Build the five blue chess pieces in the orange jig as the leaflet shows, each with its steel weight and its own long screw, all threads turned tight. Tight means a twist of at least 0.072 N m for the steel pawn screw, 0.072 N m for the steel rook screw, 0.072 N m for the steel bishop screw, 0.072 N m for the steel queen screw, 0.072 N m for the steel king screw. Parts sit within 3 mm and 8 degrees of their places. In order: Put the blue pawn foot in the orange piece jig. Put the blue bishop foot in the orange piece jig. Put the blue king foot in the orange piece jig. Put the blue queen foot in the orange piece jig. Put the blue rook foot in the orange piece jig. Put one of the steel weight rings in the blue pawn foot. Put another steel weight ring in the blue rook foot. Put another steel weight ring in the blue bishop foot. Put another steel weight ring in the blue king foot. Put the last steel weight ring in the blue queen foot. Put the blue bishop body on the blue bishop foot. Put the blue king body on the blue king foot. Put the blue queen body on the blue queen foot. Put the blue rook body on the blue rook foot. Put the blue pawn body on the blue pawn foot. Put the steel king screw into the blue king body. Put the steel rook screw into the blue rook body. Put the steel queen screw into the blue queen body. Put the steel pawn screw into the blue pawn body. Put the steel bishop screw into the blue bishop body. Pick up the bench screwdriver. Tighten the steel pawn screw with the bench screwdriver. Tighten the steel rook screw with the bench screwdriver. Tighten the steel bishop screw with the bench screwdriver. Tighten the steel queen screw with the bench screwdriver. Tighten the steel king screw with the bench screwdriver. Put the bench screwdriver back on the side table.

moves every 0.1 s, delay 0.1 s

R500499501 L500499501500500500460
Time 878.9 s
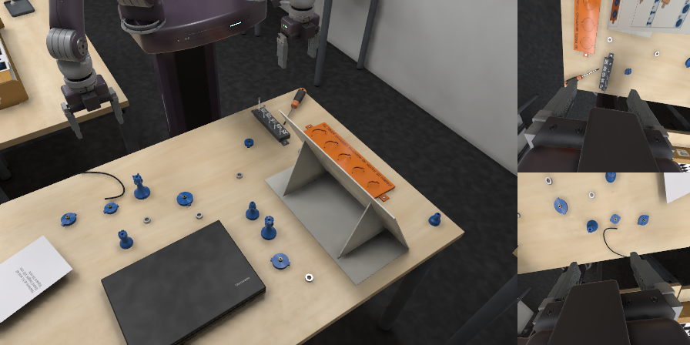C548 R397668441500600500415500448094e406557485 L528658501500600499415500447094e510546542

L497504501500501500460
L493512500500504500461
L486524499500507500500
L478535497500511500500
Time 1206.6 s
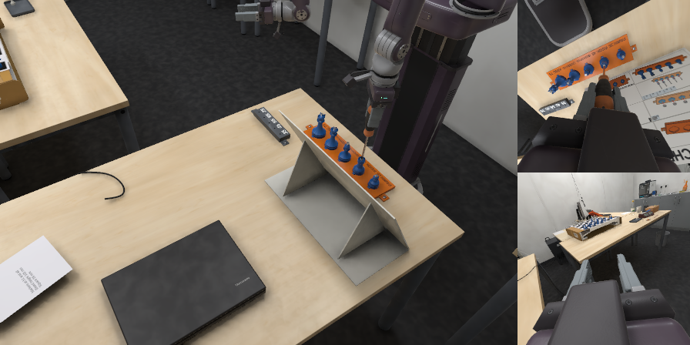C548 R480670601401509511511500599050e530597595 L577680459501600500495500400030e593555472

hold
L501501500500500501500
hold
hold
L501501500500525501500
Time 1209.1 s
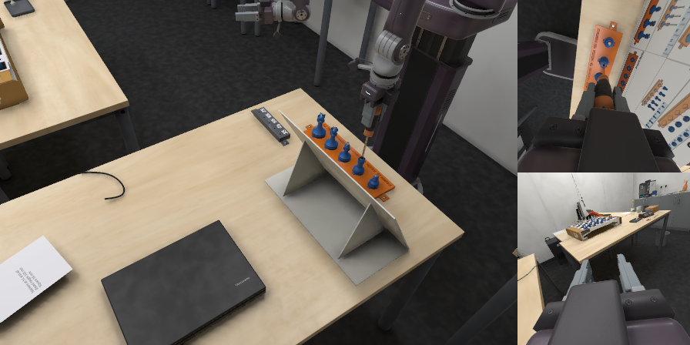C548 R480670601401509511511500599050e530597595 L577680459500600500421500439033e593555472

L501499500500484500500
L501499500499481500500
L501499500499481500500
L501499500500484500500
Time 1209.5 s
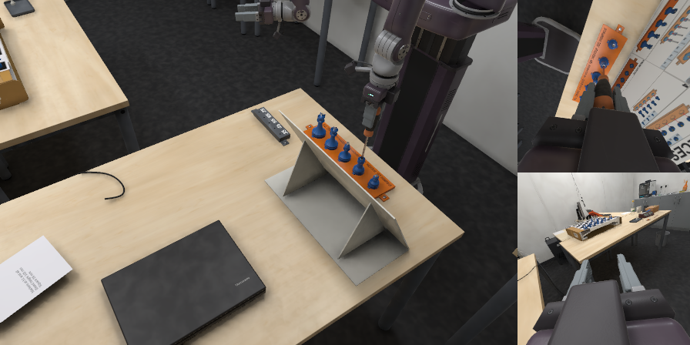C548 R480670601401509511511500599050e530597595 L577680459500600500438500422033e593555472

L501499500500485500500
L501499500500486501497
L501499500500491501496
L501499500500496500500
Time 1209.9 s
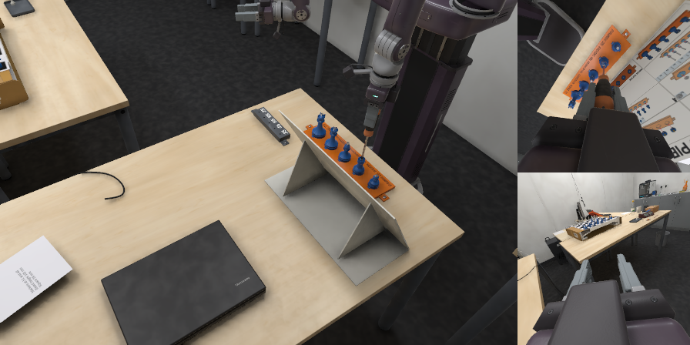C548 R480670601401509511511500599050e530597595 L577680459500600500454500411030e593555472

hold
hold
L501500500500500500496
L501500500500500500509
hold
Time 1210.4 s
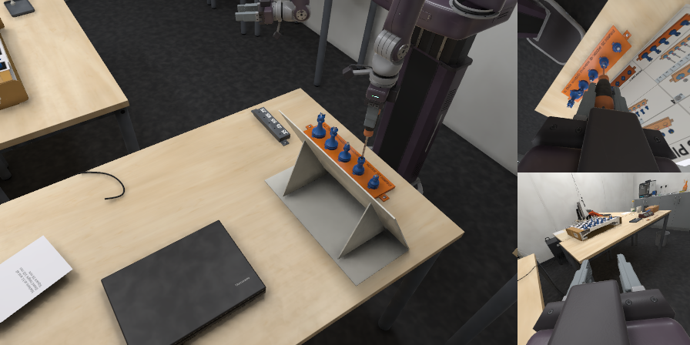C548 R480670601401509511511500599050e530597595 L577680459501600500454500411030e593555472

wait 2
L501492501500499501508
L500485503500498501500
L494482513500494500500
L489484525500490500500
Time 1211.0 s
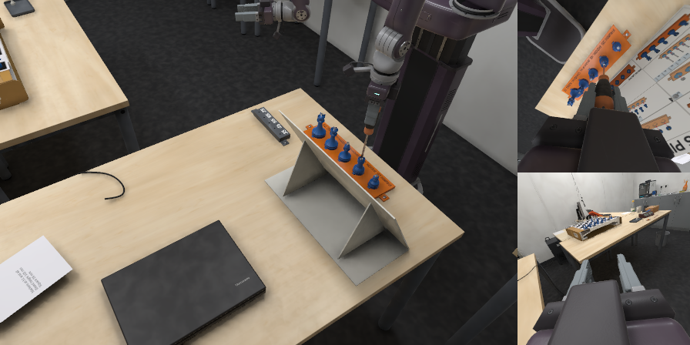C548 R480670601401509511511500599050e530597595 L577676460500600500456500410030e594551475

L486487530500487500500
L487490529500487500500
L491496520500491500500
L496501511501495500500
